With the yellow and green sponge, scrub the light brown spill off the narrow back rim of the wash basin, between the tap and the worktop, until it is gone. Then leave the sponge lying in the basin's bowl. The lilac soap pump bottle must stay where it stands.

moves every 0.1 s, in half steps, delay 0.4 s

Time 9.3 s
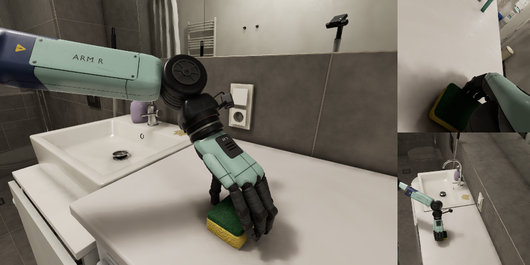C518 R519556320500600500575500434079t515500625i521594626m504594625r488595622l472595607e404489315

Rt500512500i500490500m500488500r500488500l500490501
Rt500504500i500497500m500495500r500495500
Rt500504500i500496500m500496500r500497500
Ri500496500
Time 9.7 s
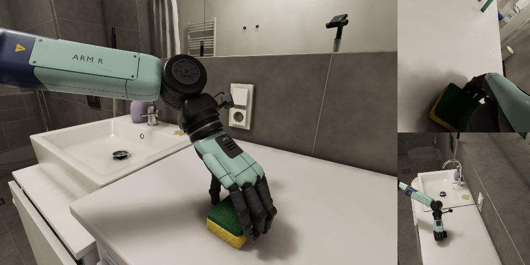C518 R519556320500600500575500434067t515505624i521588626m504587625r488588622l473589608e404489315

hold
Rt500506500r500496500l500496500
Rt501519498i500491499m500494499r500495500
Rt502531494i500485498m500491498l500496500
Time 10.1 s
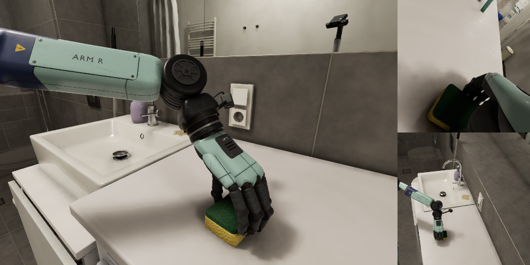C518 R519556320500600500575500434057t515510625i521583626m504581626r488581622l472582609e404489315

R499490502500498500500t501528494i500486498m500490498r500495500l500496500
R499472506500492500500t500516497m500491499r500493500l500494500
R496448519500486500500t499507499i500493499r500491500l500493500
R491428539500478500500t499503500l500494500
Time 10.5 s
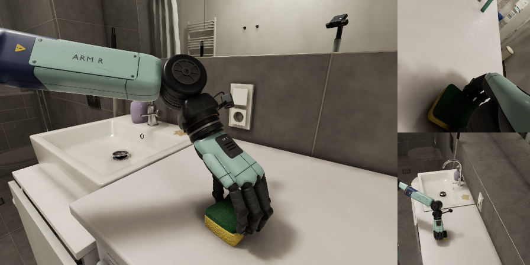C518 R519556320500600500575500434047t516516624i521578626m504579625r488578622l472579609e404489315

R486426561500472500500t499503500i500496500m500495500r500493499
R484442572500466500500t499503500i500497500
R482468587500462500500t499504500m500497500l501498500
R478488606500462500500t499504499r500496499
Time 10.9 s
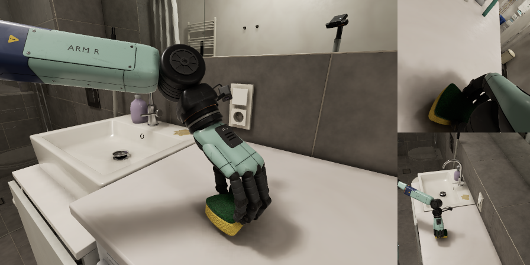C518 R519552321500600500577500436033t517525623i521573625m504573625r487573622l472573609e403487314

R475498627500460500500i500497500
R472502639500460500500t499506499
R471504643500460500500i500498500
R471506643502460500500t499506499
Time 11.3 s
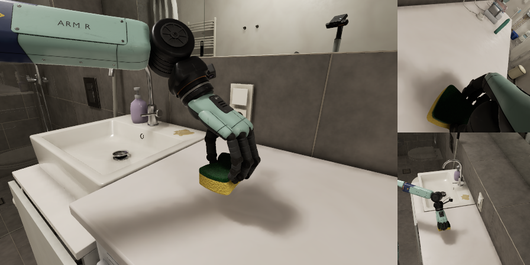C518 R516542334500600500589500454039t516518625i521573625m504571626r487569622l472568609e401483308

R471506643502460500500
R471506643502460500500
R471504643500458500500
R471504643500458502500
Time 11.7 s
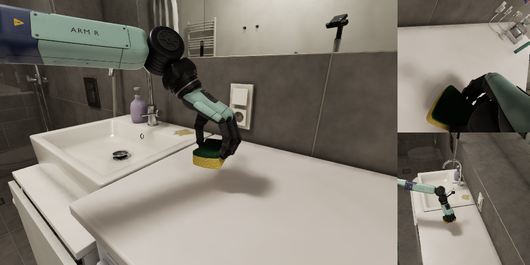C518 R511542357500600499597500475041t516516625i521574626m504571626r487569622l473568609e402484310

R471506637500458502500
R475510625502458501500
R475514619502460500500
R475518619502464500500
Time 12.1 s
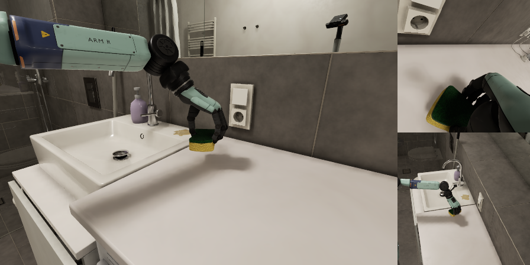C518 R507543378500600499600499496043t516515625i521574626m504571626r487569622l473568609e406486314

R474524623502468500500
R476530623502470500500
R477530610502472501500
R482526589500476502500
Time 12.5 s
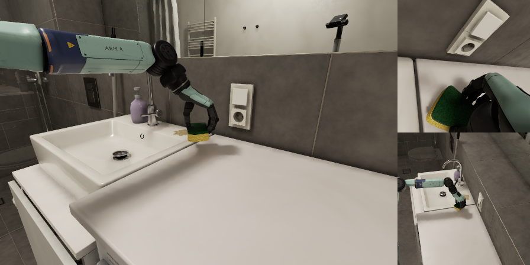C518 R502544402500600499597500522043t516515625i521574626m504571626r487569622l473568609e412490320

R487518559500484502500
R495510532
R499504513502496500500
hold
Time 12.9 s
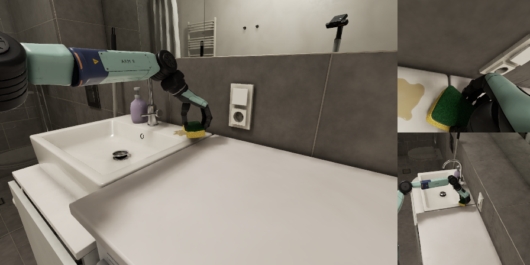C518 R497549422500600499592500539043t516515625i521574626m504571626r487569622l473568609e420498327

hold
hold
R494514508
R488528517
